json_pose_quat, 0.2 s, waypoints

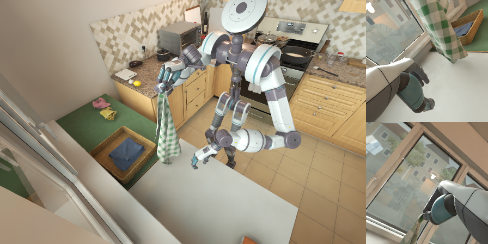R 670 20 1419, 70 6 -71, 71 7 70, 0, tips 18 49 153, 25 63 155, 9 56 78. L 584 208 887, 14 0 -99, -94 33 -13, 49, tips 21 -23 153, 30 -93 155, 6 -93 154. Base. Camera 1026 575 1859, -46 -54 -71, -74 68 -4
{"right": {"position": [0.670, 0.020, 1.419], "rotation": [0.258, 0.623, 0.684, 0.278], "gripper": 0.000, "thumb": [0.018, 0.049, 0.153], "index": [0.025, 0.063, 0.155], "middle": [0.009, 0.056, 0.078]}, "left": {"position": [0.584, 0.208, 0.887], "rotation": [0.057, -0.578, 0.813, -0.041], "gripper": 0.049, "thumb": [0.021, -0.023, 0.153], "index": [0.030, -0.093, 0.155], "middle": [0.006, -0.093, 0.154]}, "base": [0.000, 0.000, 0.000]}

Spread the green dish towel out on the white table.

{"right": {"position": [0.668, 0.022, 1.420], "rotation": [0.259, 0.623, 0.683, 0.278], "thumb": [0.024, 0.072, 0.145], "index": [0.029, 0.042, 0.146], "middle": [0.009, 0.055, 0.079]}, "left": {"position": [0.583, 0.209, 0.887], "rotation": [0.057, -0.578, 0.813, -0.042]}, "base": [-0.012, 0.025, 0.026]}
